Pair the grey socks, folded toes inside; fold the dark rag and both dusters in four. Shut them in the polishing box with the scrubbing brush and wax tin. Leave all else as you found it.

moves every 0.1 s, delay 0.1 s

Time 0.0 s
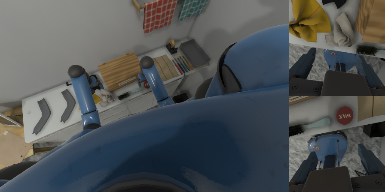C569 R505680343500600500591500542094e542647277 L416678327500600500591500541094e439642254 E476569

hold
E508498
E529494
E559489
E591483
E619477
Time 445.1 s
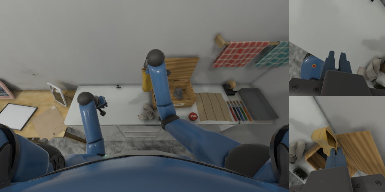C558 R514626377497585553534451580003e537633294 L432675338507595531587479545013e447651249 E500558

R524501506499513508500
R524501506499513507500
R524501505499513507500
R523501505499513508500
R523501505500513508500
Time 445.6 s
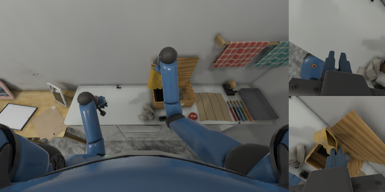C558 R528627380497586552559460570003e543633295 L432675338507595531587479545013e447651249 E500558

R523501504500513508500
R522501504499513508500
R522502504498513507500
R523505504496513506500
R525508503495513506500
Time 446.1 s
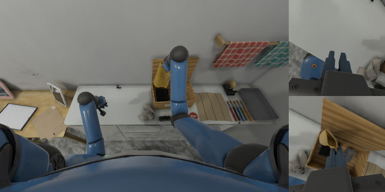C558 R540628383497586551580471553003e549633297 L432675338507595531587479545013e447651249 E500558

R525511503494513506500
R524513503494512506500
R522515503495512506500
R520515503495513506500
R517515502495513506500
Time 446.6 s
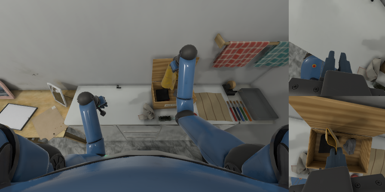C558 R553634385498591542593486534003e555632299 L432675338507595531587479545013e447651249 E500558

R514515502494513505500
R513518501491511503500
R513521501489508502500
R511524501487507501500
R508523500487507501500
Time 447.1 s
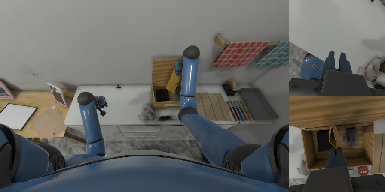C558 R562644386499596528599497514003e559630301 L432675338507595531587479545013e447651249 E500558

R505518499490506501500
R502511499494504501500
R501505499497502500500
hold
hold
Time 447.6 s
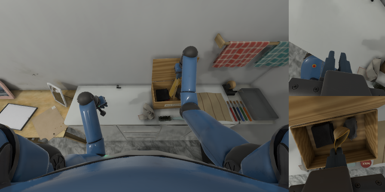C558 R564653386499599512600500506003e560627305 L432675338507595531587479545013e447651249 E500558

hold
hold
hold
hold
hold
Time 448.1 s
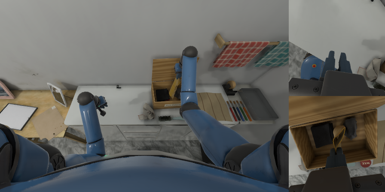C558 R564653386499599512600500506003e560627305 L432675338507595531587479545013e447651249 E500558

hold
hold
hold
hold
hold
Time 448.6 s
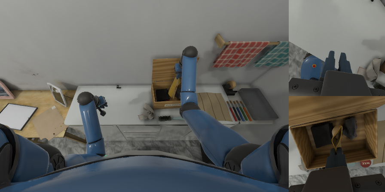C558 R564653386499599512600500506003e560627305 L432675338507595531587479545013e447651249 E500558

hold
hold
hold
hold
hold
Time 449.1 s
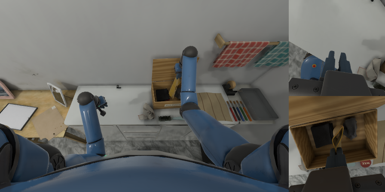C558 R564653386499599512600500506003e560627305 L432675338507595531587479545013e447651249 E500558

hold
hold
hold
hold
hold
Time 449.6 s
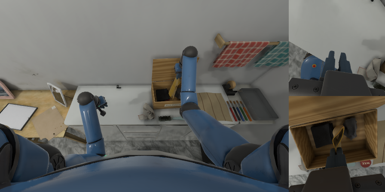C558 R564653386499599512600500506003e560627305 L432675338507595531587479545013e447651249 E500558

hold
hold
hold
R499503500499500500500
R498507501497500500500
R495510501496500501500
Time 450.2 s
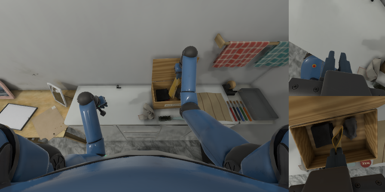C558 R564654386499599512600500506003e560626305 L432675338507595531587479545013e447651249 E500558

R492511500496500501500
R488509499497500502500
R485506499498500503500
R483504499
R483503499499500502500
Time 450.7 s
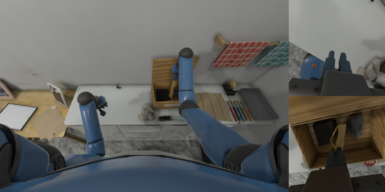C558 R559659386496600505600503506003e558625307 L432675338507595531587479545013e447651249 E500558

R483503499499500502500
R483504499499500502500
R483505499499500503500
R484506499499500503500
R485507499498500503500
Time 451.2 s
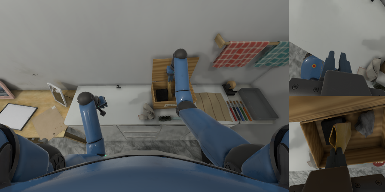C558 R550661385493600503600507506003e555625307 L432675338507595531587479545013e447651249 E500558

R485508499
R485508500499500502500
R485509499499500503500
R486509499499500503500
R486510499499500502500
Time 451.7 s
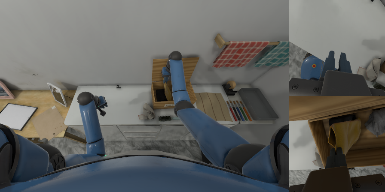C558 R541666385488599501599512506003e553625307 L432675338507595531587479545013e447651249 E500558

R486509499499500502500
R487510499499500503500
R487510500500500503500
R486510499500500503500
R487511499500500503500
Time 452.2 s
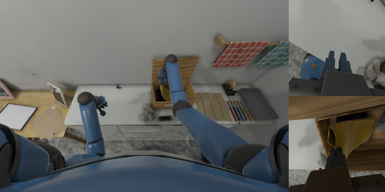C558 R534671385484599499599516506003e550625307 L432675338507595531587479545013e447651249 E500558

R488512499
R491513499500500502500
R493514499500500503500
R496515499
R498516499
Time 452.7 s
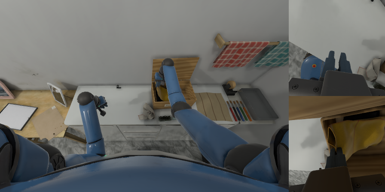C558 R528678384479598499598521506003e549626306 L432675338507595531587479545013e447651249 E500558

R499513500
R499508500
R500503500
hold
hold
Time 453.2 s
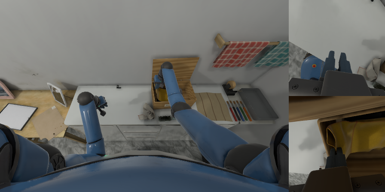C558 R527684384479598499598521506003e549626306 L432675338507595531587479545013e447651249 E500558

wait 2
R502500500500501500500
R506501500501502500500
R511501499501503500500
R514502499501503501500
R514502499500503502500
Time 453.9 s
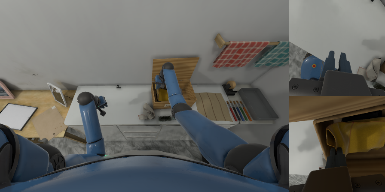C558 R530685384479598500598521503003e550627304 L432675338507595531587479545013e447651249 E500558

R514503498499504503500
R514502499499504503500
R514502499500504503500
R514503499500503503500
R513504498500503503500
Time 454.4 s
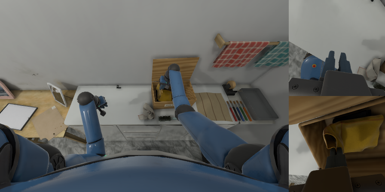C558 R538686384475597501597525497003e555629303 L432675338507595531587479545013e447651249 E500558

R513504499500503503500
R513505499500503503500
R513506499500503502500
R512508499499502502500
R512508499499502503500
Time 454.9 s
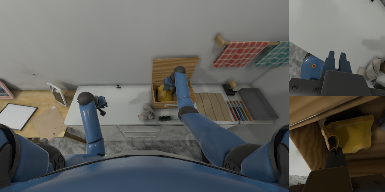C558 R545689383470595503595530491003e559630302 L432675338507595531587479545013e447651249 E500558

R512508499500502503500
R511509498500502503500
R510509499500502503500
R510509499500502503500
R510509499500502503500
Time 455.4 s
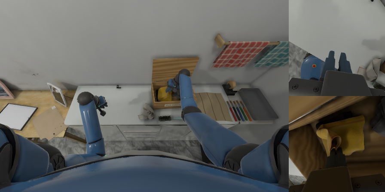C558 R551694383464593503593536488003e563629302 L432675338507595531587479545013e447651249 E500558

R509510499500502504500
R508511499500502504500
R508511499500501503500
R507511499500501503500
R505509499500501503500
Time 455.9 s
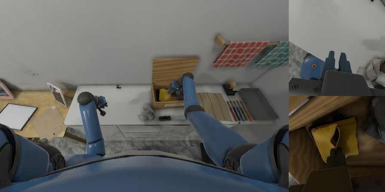C558 R556700382459591504590542485003e567628303 L432675338507595531587479545013e447651249 E500558

R503506499500501502500
R501503500
R500501500
hold
hold
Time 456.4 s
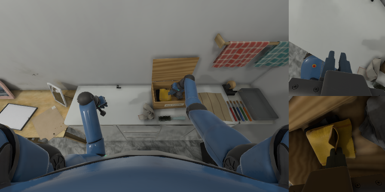C558 R557703382456590504588544484003e568626305 L432675338507595531587479545013e447651249 E500558

hold
R501500499499500501500
R503501499
R504502499500500502500
R504504499500500502500
R504503499499500502500
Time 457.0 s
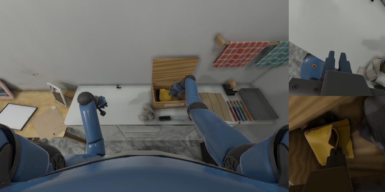C558 R559704382454589504587546484003e569625305 L432675338507595531587479545013e447651249 E500558

R504501500
R502501500500500501500
hold
hold
hold
R500499500500500500511
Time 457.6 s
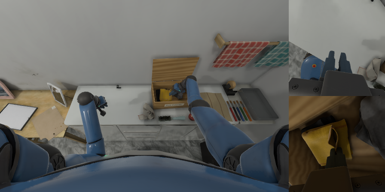C558 R560705382453588503587547484003e571623308 L432675338507595531587479545013e447651249 E500558

hold
hold
hold
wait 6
R503499499
R506498498
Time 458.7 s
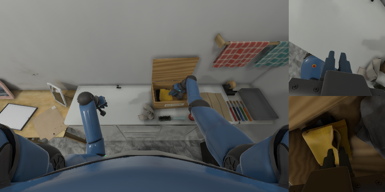C558 R560705382453588503587547484014e571623308 L432675338507595531587479545013e447651249 E500558

R510496498501499499500
R512493498
R512490497500499498500
R510488497500499497500
R506486499501499497500
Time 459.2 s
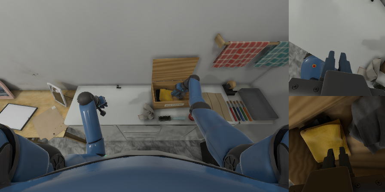C558 R565702381454589503588546485014e572625305 L432675338507595531587479545013e447651249 E500558

R502486499501498496500
R500485500502497495500
R498485500502497495500
R497485500501498495500
R498485500501498496500
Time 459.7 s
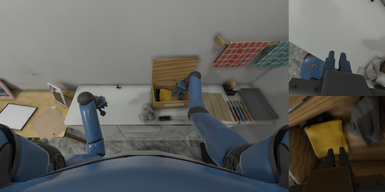C558 R566694380461592504592539490014e570629301 L432675338507595531587479545013e447651249 E500558

R497486500501498496500
R497486500501498496500
R496485500501497495500
R495486500501497494500
R494487501501497494500
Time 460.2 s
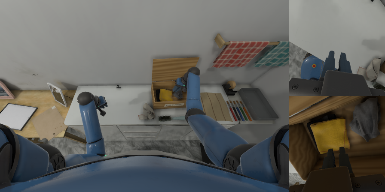C558 R565686380470595505595531494014e567631299 L432675338507595531587479545013e447651249 E500558

R494487501501497495500
R493487502501497495500
R491488502501497495500
R491488503501498495500
R491489502500498495500
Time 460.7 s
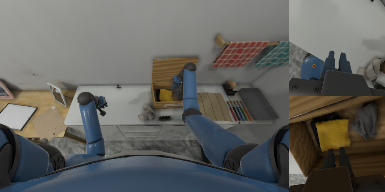C558 R561679381479598506598521500014e563631299 L432675338507595531587479545013e447651249 E500558

R491489503500498496500
R490489503501497496500
R491488502501497496500
R491489502501498496500
R493491502501499497500
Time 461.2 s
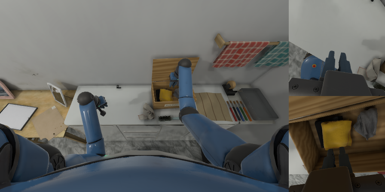C558 R556673383487599506599512505014e559630301 L432675338507595531587479545013e447651249 E500558

R494494501500499498500
R497497501
hold
hold
hold
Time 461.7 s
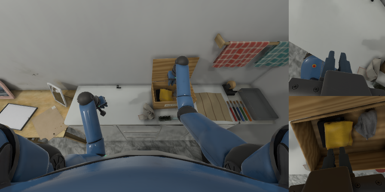C558 R553670383491599506599509506014e557630302 L432675338507595531587479545013e447651249 E500558

R500499499 L505501500499503501519
R500499498 L510502500499506502500
R499499496501501499500 L517503500498509503500
R498498495 L522505499497512504500
R498498495500501499500 L524506500497513504500
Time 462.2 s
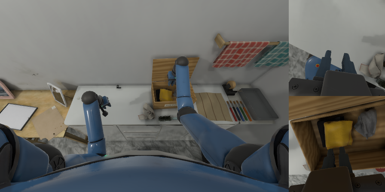C558 R553670382492599507600508506014e557630301 L437676338507596528592483536032e447651249 E500558

R499498496 L523506500498513504500
R498498495500500499500 L523507500497514505500
R498498495501501499500 L523508500497514505500
R498498495501501499500 L522508500497513504500
R498498496500501499500 L522508499497513504500
